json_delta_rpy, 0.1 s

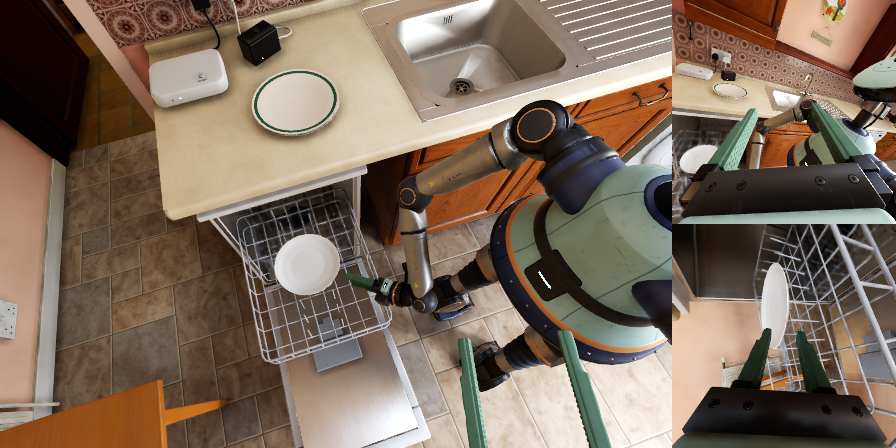R 444 -242 135, 61 -67 -43, -29 31 -91, 36. L 393 66 775, -40 -92 -7, -84 33 43, 80. Camera 553 44 1148, -12 -43 -90, -93 38 -6

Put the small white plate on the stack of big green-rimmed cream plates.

{"right": {"position": {"x": 2.8, "y": -3.2, "z": -2.1}}}
